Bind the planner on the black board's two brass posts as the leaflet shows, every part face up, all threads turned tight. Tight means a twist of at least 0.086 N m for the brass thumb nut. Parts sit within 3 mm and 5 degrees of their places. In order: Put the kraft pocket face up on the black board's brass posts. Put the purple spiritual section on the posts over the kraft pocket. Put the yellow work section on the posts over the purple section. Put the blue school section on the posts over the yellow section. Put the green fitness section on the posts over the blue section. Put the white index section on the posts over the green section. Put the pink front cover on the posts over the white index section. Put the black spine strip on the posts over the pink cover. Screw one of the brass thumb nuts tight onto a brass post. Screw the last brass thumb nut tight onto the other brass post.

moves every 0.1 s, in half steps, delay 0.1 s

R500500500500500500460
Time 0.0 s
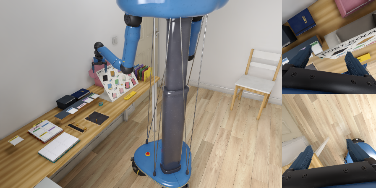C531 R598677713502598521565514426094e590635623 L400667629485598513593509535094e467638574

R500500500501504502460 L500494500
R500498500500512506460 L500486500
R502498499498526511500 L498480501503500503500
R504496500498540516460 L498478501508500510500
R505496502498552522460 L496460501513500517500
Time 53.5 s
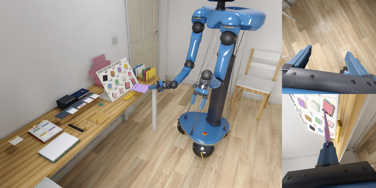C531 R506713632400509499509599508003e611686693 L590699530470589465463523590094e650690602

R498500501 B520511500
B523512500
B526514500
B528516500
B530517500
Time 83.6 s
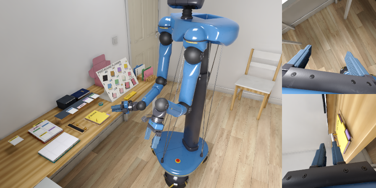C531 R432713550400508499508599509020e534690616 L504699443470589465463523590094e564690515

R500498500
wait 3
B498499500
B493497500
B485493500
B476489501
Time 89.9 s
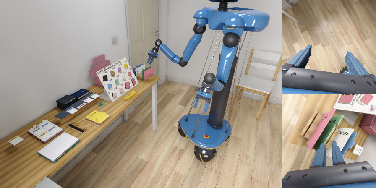C531 R510690726455588485412454493020e599685715 L592699518470589465462523590094e652690591

R489504577441540491500
R486508580441536491500
R485510585439532491500
R486512587437528492500
R484514587438524494500
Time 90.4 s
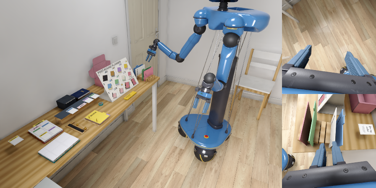C531 R507692749452574452415475546020e595680731 L592699518470589465462523590094e652690591

R482518569447520495500
R479522545460516496500
R480520516478510498500
R486516497491504499500
R493508492
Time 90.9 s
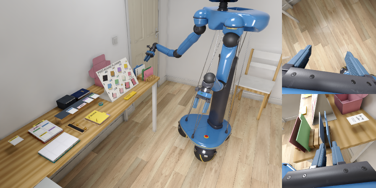C531 R501697762447553434422499563020e591672745 L592699518470589465462523590094e652690591

R499502496500500500500
R500500500
hold
R499500498
R495506491
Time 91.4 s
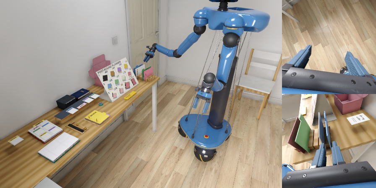C531 R501698761447553434422500563020e590672745 L592699518470589465462523590094e652690591

R489514483
R481524473
R475530462
R472532459
R473530463
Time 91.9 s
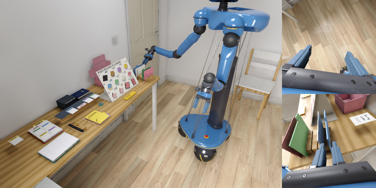C531 R496704754447553434422500563020e589673742 L592699518470589465462523590094e652690591

R479520474
R487512483
hold
R499500498
R500498500500500500480
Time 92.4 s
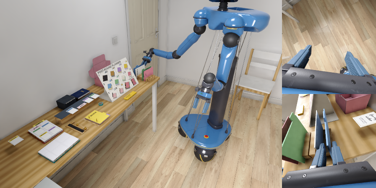C531 R492708749447553434422500563020e587673739 L592699518470589465462523590094e652690591

hold
hold
R500500500
hold
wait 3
R500492500
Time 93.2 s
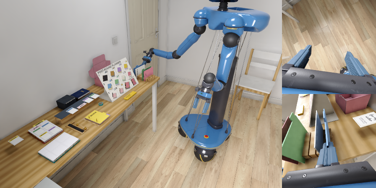C531 R492708749447553434422500563003e587673739 L592699518470589465462523590094e652690591

R500480500
R500464500
R502448499
R500428500
R500410500
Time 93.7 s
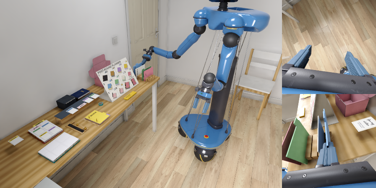C531 R492701749447553434422500563003e587673739 L592699518470589465462523590094e652690591

R501394497
R502392493503496503500
R505414474514488510500
R509442456525482516500
R512470436538474522500
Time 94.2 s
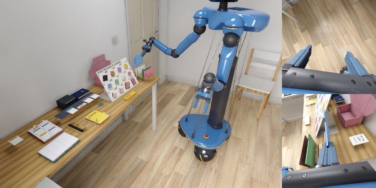C531 R492675747447555435420494560003e584671740 L592699518470589465462523590094e652690591

R515490421547466527500
R517500416550462530500
R517502416552462529500
R516506419553464527500
R515512421555464526500
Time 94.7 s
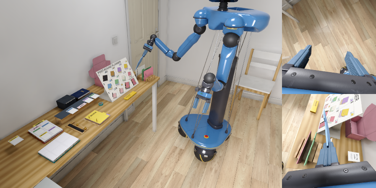C531 R496671726450569448414454521003e585676728 L592699518470589465462523590094e652690591

R514516424556464523500
R514518426555464520500
R514520426557464519500
R513520429557464521500
R511520429558466518500
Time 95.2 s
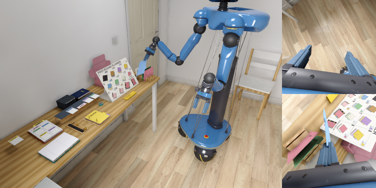C531 R500676704448580471429441462003e590682712 L592699518470589465462523590094e652690591

R510520432558466518500
R509522434558466518500
R509522434560468516500
R509522434561468515500
R507522435561466515500
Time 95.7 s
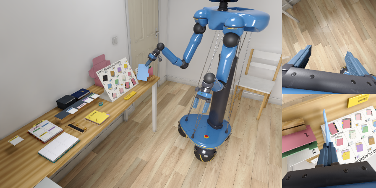C531 R503682685439579500458467415003e600686699 L592699518470589465462523590094e652690591

R505522436560468516500
R505522436560468516500
R505524436559468514500
R503528435561468513500
R502530433561466515500
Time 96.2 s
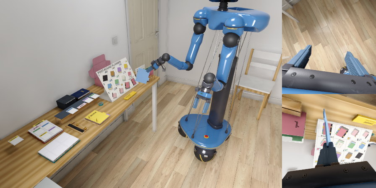C531 R505689667425563521489519403003e609688693 L592699518470589465462523590094e652690591

R502532433560466516500
R504532432559466514500
R503532430561468513500
R503534428561468513500
R503538428559466514500
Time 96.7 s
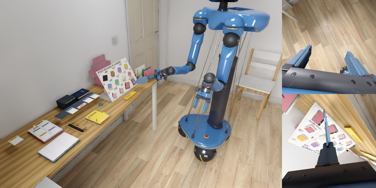C531 R505698648410537524510571431003e614688690 L592699518470589465462523590094e652690591

R502540426559466514500
R502540426561466513500
R504538428558468512500
R505536434551470510500
R503528452540478508500
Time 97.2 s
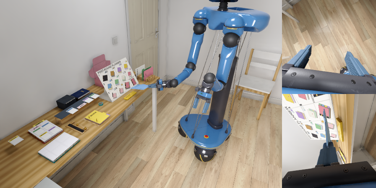C531 R506709627401514508513598486003e613687684 L592699518470589465462523590094e652690591

R501518470526486505500
R501506485511492502500
hold
hold
hold
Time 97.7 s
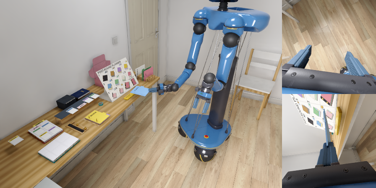C531 R506713619400509498509599509003e611686681 L592699518470589465462523590094e652690591

hold
hold
R500500500501500502500 B501500500
B503501500
B506503500
R500500500 B510505500
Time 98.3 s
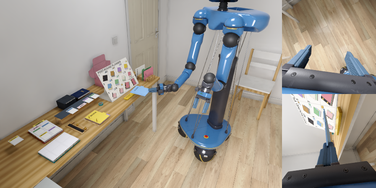C531 R506713619400508498508599509003e611686681 L591699518470589465462523590094e651690591

B514506500
B517507500
B520509500
B522510499
B525511499
